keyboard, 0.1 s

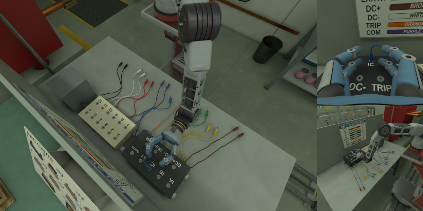R -3 676 104, -59 1 -81, -81 1 59, 47, tips 18 -28 146, 18 35 146, -18 29 146, -18 -28 146. Base. Camera 830, 1 89 45, 100 -1 0

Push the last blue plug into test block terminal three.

> d7 r5 w11 i3 q3 x6 index 0 -1 0
